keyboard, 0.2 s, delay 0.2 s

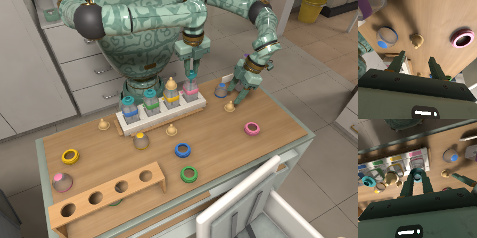R 44 548 704, 0 100 0, 89 0 45, 22. L 206 630 667, -35 93 -8, 21 0 -98, 62. Base. Camera 725, 0 76 65, 100 0 0

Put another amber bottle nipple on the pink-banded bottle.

R> a1 f11 w1 x4 L> f14 w3 x27
